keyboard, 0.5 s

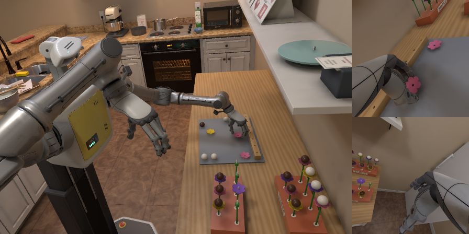R -123 428 578, 0 100 0, 81 0 -59, 104, tips 9 -10 133, 25 112 135, 7 113 135, -11 113 131. L 266 941 1255, 0 100 0, -83 0 56, 45, tips 13 -18 134, 26 -80 136, 7 -80 136, -11 -45 64. Base. Camera 1776, -6 53 85, 99 11 0

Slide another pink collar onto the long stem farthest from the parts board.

L> a16 r58 s73 x15
